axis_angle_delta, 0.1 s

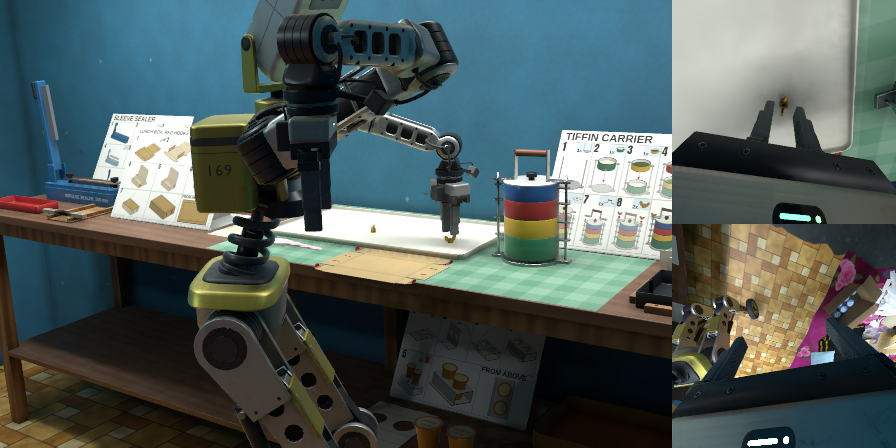R 160 -554 1116, 0 0 -100, 0 -100 0, 110. L 367 498 822, -1 0 -100, 50 -87 0, 28. Base. Camera 279 -1590 1349, -9 97 -23, 100 8 -5

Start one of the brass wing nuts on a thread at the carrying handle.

right position: 0.0 0.0 0.0
left position: 0.0 0.0 -1.6; rotation: 0.20 -0.94 -0.28 0.1
